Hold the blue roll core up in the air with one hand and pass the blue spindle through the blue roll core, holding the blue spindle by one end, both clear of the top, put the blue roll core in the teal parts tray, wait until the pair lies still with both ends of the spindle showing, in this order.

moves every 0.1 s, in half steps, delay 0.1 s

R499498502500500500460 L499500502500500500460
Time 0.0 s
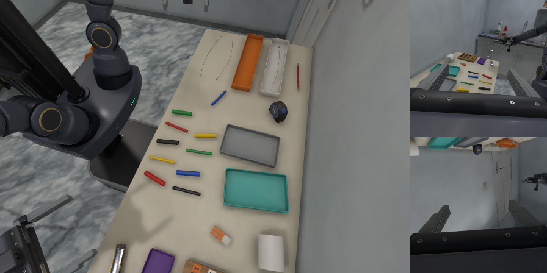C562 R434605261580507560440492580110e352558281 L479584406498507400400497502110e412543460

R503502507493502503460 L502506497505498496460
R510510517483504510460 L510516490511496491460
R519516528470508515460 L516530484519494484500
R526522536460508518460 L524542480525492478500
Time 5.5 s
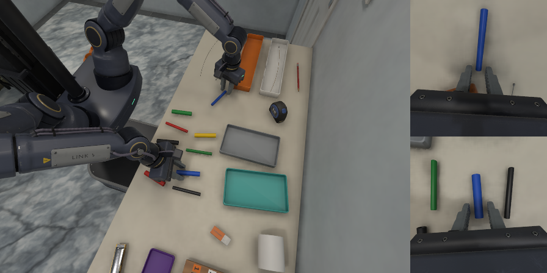C562 R474664305544590496492500400026e392565278 L515664396496600496423500564017e458563427

hold
hold
hold
R499496502500498500500 L498496499
R498478503497494500500 L498476496
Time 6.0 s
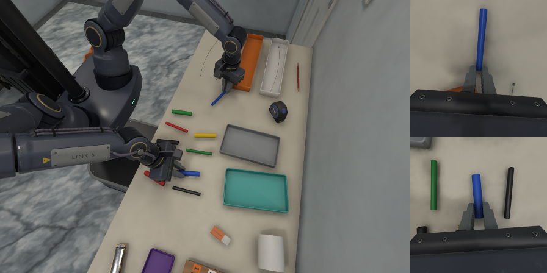C562 R474664305544590496492500400015e392565278 L515664396496600496424500564010e458563427

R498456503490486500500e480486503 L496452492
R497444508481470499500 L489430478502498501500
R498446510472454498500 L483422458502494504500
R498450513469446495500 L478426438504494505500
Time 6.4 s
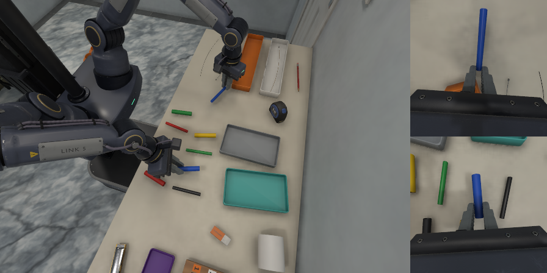C562 R474655306545589495508490401015e389562279 L514654392496600497423499564010e455560427

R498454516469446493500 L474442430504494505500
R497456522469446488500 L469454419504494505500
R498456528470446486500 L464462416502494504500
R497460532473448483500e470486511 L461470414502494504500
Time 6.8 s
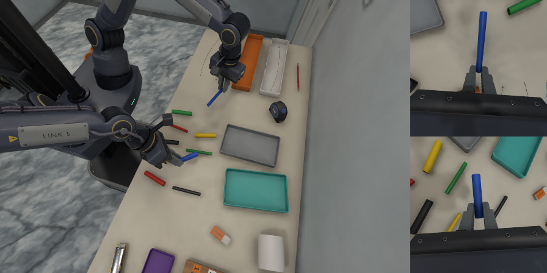C562 R474645310553585494543467416015e383557282 L509642377492600499420494560010e451558419

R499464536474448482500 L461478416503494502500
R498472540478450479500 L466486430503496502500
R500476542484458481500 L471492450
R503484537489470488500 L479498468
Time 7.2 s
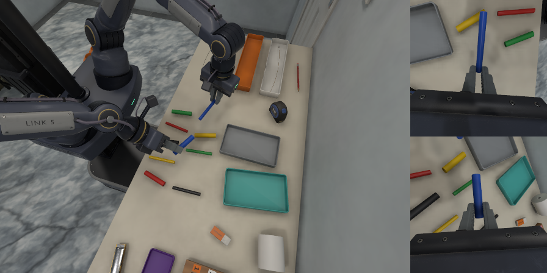C562 R474639317565576501563447443015e377554285 L501638361490600501418491557010e449559410

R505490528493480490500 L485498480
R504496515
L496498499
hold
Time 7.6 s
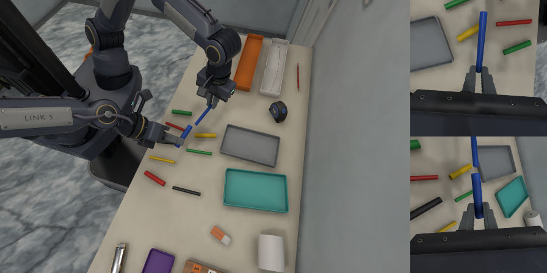C562 R475637322569572506566441454015e376553286 L499638357490600501418491557010e448559407

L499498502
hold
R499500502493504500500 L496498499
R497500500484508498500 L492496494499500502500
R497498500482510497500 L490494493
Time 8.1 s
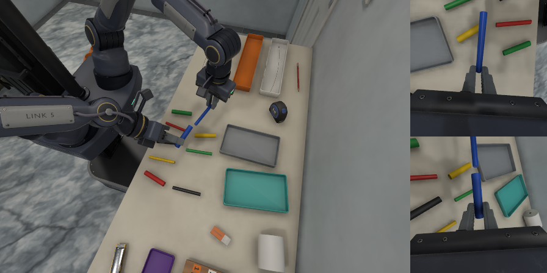C562 R475637322569572503565440454015e377553286 L498638356490600501418491557010e448559407

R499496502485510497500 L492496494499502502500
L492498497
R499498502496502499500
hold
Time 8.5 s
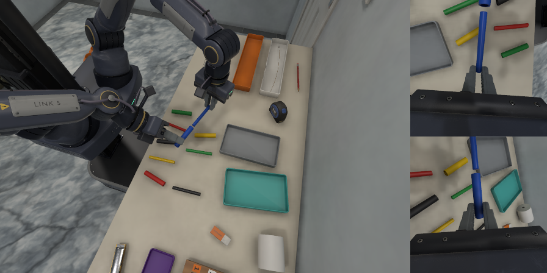C562 R475637322570571493562435456015e381553287 L497637355489599501419491558010e448559407

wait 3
L498498499
L496500495498500499500
L493502493
L493500493
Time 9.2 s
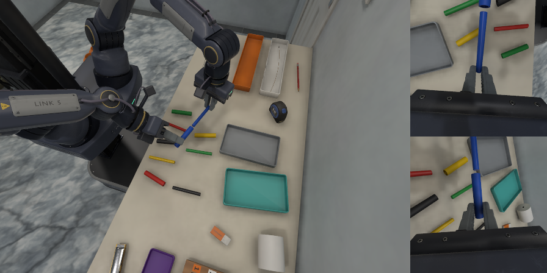C562 R475637322570571492562434457015e381553287 L497638354489599500419491558010e448559406

L493498493
L491498491
L492500494
hold
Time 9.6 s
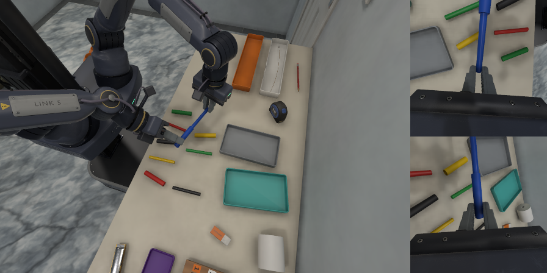C562 R475637322570571492562434457015e381553287 L496638352490599500419492558010e447559405

hold
L499498502
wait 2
L491498491
L483498478500500503500
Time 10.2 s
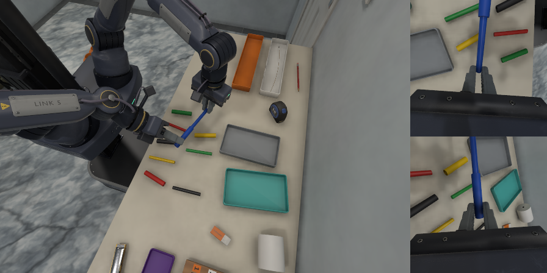C562 R475637322570571492562434457015e381553287 L495638352490599500419492558010e447559405

L472498463e500508483
L465500453
L459498447
L461498451
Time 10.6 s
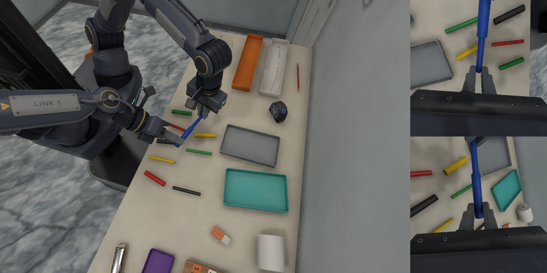C562 R475637322570571492562434457015e381553287 L490638345488599500419490558010e447560402

L470498462
L482498477
hold
L496498499
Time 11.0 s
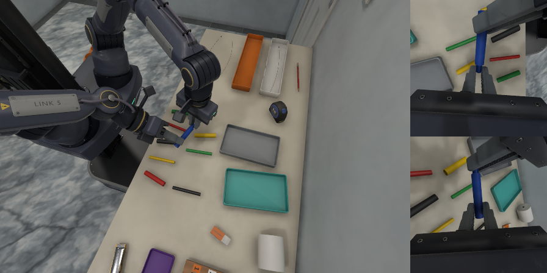C562 R475637322570571492562435457015e381553287 L484638337488599500419490558010e444561397

hold
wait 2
L499498502500502500500
L500498503
L499498504
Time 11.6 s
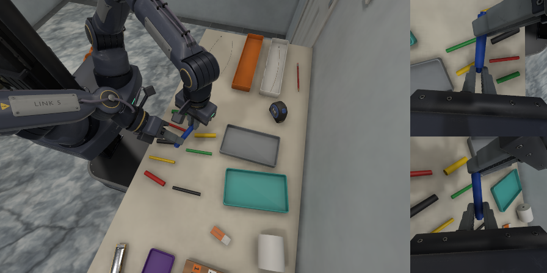C562 R475637322570571492562435457015e381553287 L484638336488599500419490558010e444561397

hold
hold
hold
L499498502500500500510
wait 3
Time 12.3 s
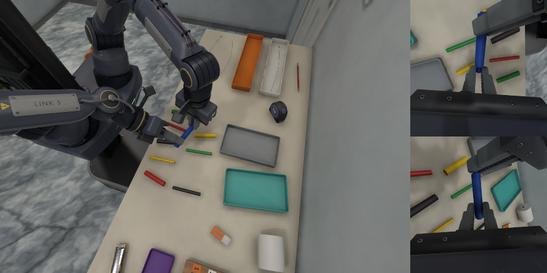C562 R475637322570571492562434457015e381553287 L484638336488599500419490558010e444561397

hold
hold
L499498504
L501498508
L503498510
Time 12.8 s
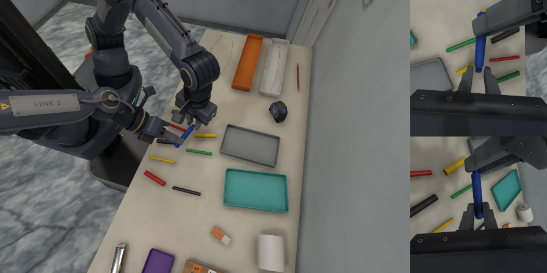C562 R475637322570571492562435457015e381553287 L484638336488599500419490558020e444561397

hold
hold
hold
L499500502498500499480
hold
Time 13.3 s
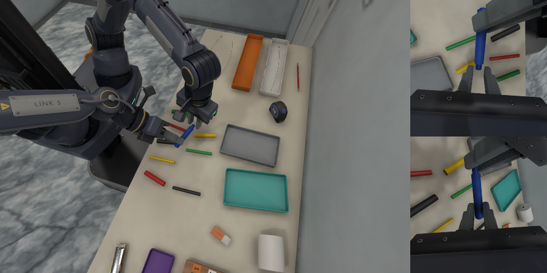C562 R475637322570571492562435457015e381553287 L485637337488599500419490558020e445560397

L499498502500500500500
hold
hold
hold
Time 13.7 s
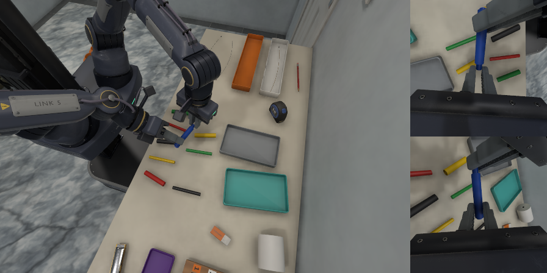C562 R475637322570571492562435457015e381553287 L485638337489599500419491558010e444560397

L497498500
L496498499
L495500497
hold
L496498499
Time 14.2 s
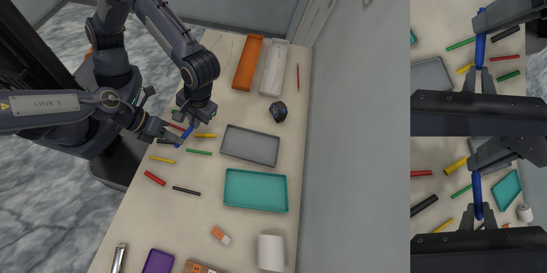C562 R475637322570571492562435457015e381553287 L484638337489599500419491558010e444560397

L497498500
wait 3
L499498502500500500517
hold
hold
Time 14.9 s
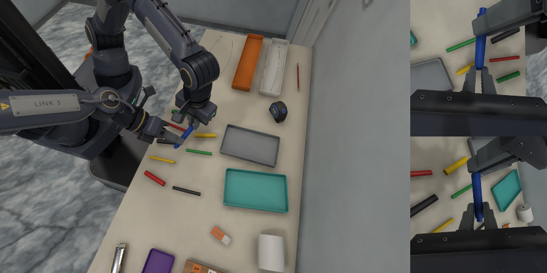C562 R475637322570571492562435457015e381553287 L484638336488599500419490558010e444561397

hold
hold
hold
L508498516497500498500
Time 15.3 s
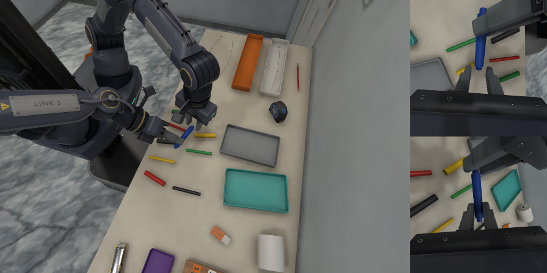C562 R475637322570571492562435457015e381553287 L484638336488599500419490558027e444561397

L524496539493500495500
R511500495505500503500 L536494557483498490500
R532502483515500513500 L541488563467496484500
R553502474524500525500e532548451 L537482558459496478500
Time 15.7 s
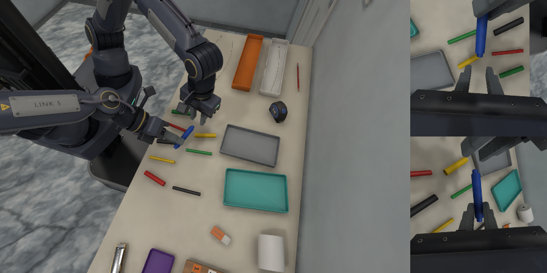C562 R475637321569572493563436456015e381553287 L489637343492600494419497558027e444557404

R566504466533500536500e552582426 L532478552460496477500
R568506462539500542500e570602425 L522476545465496480500
R567504464538500544500e587604446 L516474540472496485500
R567504464536510543500e595590476 L509478533481496489500
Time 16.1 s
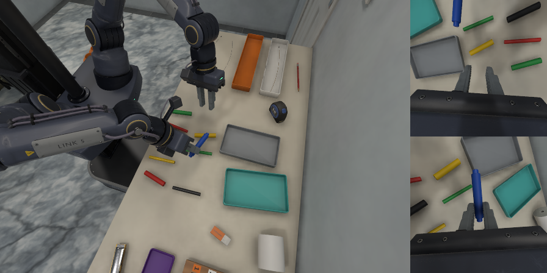C562 R488639314550586510574463444015e391568274 L496633353507594467419524553027e440549424

R571506462532528537500 L503490517491498496500
R576508455524546525500
R583512448512560511500
R585520445502566504500
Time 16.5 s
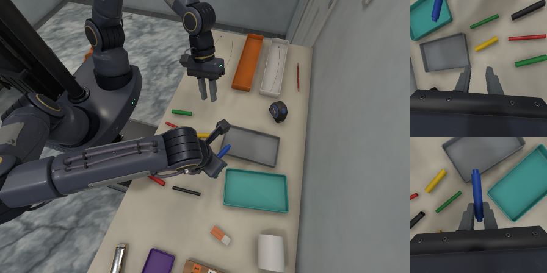C562 R503640306530592526568498427015e409583273 L497631357512590459419533549027e437547431

R585530445496570502500
R571548452495564504500 L499498502
R555570460495554504500e555542529
R533572474496534502500
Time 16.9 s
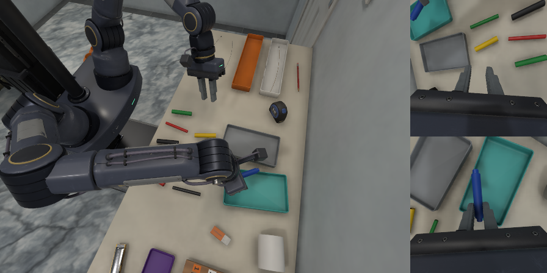C562 R520648295534593511528501404015e422587281 L497631357512591459419533549027e437547431

R515560486
R503538495
R498524499498502499500
R500512500
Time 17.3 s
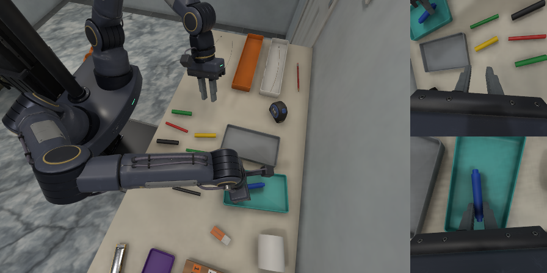C562 R524661292534594504513500401015e427593283 L497631357512591459419533549027e437547431

R499504502
hold
hold
hold
R499498502500500500519
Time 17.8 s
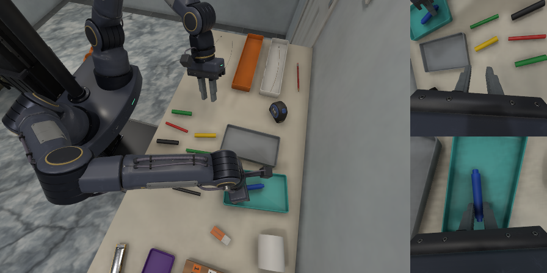C562 R525662292534594504512500401015e427594283 L497631357512591459419533549027e437547431

hold
hold
hold
hold
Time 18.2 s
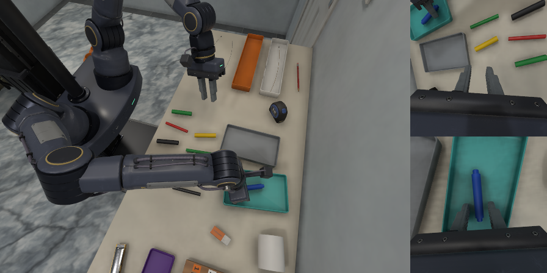C562 R525662292534594504512500401034e427594283 L497631357512591459419532549027e437547431

hold
R496482499
R492456501
R482426505
R471402506
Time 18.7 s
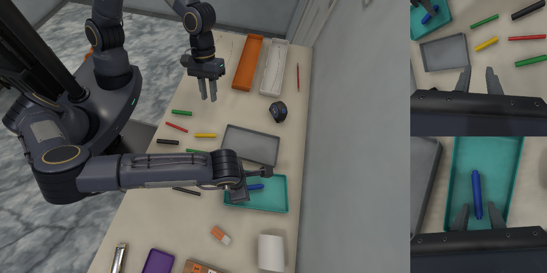C562 R524659292534594504512500401034e426592283 L497631357512591459419532549027e437547431

R455396508e459444493
R442408513
R438432515
R441454515
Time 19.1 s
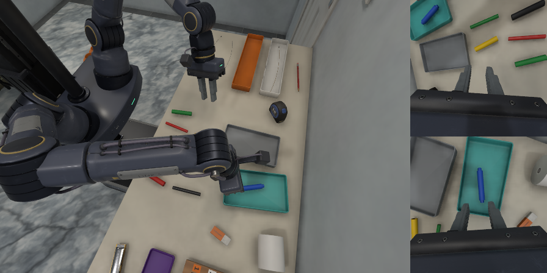C562 R516639293534594504512499401034e418580282 L497631357512591459419532549027e437547431

R458476512
R478490507
hold
hold
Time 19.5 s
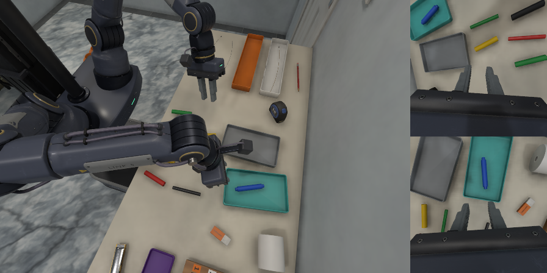C562 R507633296534594504512499401034e410573281 L497631357512591459419532549027e438547431

hold
R497498500
hold
hold
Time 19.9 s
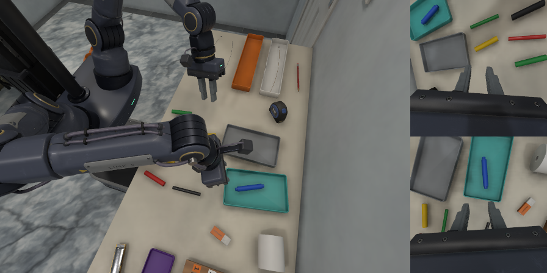C562 R507633296534594504512500401034e410573280 L497631357512591459419532549027e438547431

hold
hold
hold
hold
